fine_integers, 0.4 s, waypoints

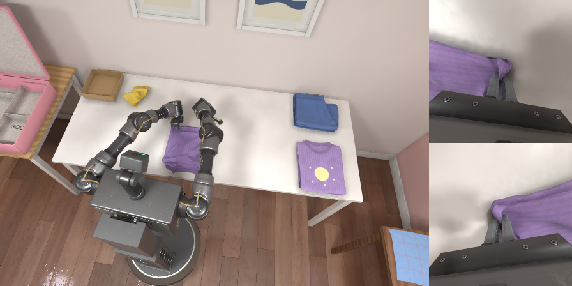R 662 -168 819, -7 -1 -100, -99 -9 7, 8. L 637 30 819, -7 0 -100, 99 9 -7, 8. Base. Camera -250 -362 2344, 48 7 -88, 22 -97 4
66180,-16789,81898,22811,-20790,-712,809,63677,2974,81868,-20822,-22864,754,814,0,0,0

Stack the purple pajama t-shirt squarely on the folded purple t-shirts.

65782,-16956,84041,22975,-20938,-408,0,63381,2879,83971,-21011,-23051,501,638,-17,0,1
